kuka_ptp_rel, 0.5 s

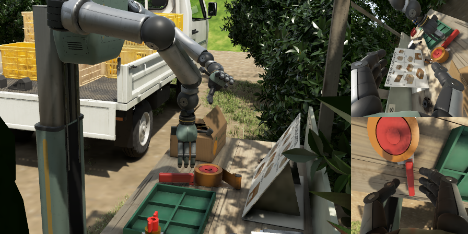R joints 86 14 -126 95 -53 -6 -118, 456 -71 99, 0 0 -100, 31 -95 0, 42, tips 0 -31 145, 23 29 147, 0 29 146, -23 29 146. L joints 41 73 -72 99 -10 47 82, 513 219 311, 25 -95 -19, -54 2 -84, 99, tips 0 59 145, 23 -58 146, 0 -58 147, -23 -58 146. Torso joints 866. Base. Camera 812 -1451 683, -27 92 -28, 96 29 3

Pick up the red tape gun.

R: PTP_REL {A1 -5.23, A2 -0.43, A3 1.03, A4 -4.92, A5 0.51, A6 -2.08, A7 -3.66}
R: GRIP(32.5)
R: SET_thumb({thumb_x 0.0, thumb_y 4.6, thumb_z 0.3})
R: SET_index({index_x 0.0, index_y -5.2, index_z 0.1})
R: SET_middle({middle_x 0.0, middle_y -4.5, middle_z -0.4})
R: SET_ring({ring_x 0.0, ring_y -4.8, ring_z -0.4})
L: PTP_REL {A1 0.10, A2 0.01, A3 0.05, A4 0.02, A5 -0.09, A6 -0.02, A7 0.09}
L: GRIP(100.1)
SET_torso({t1 -1.0})
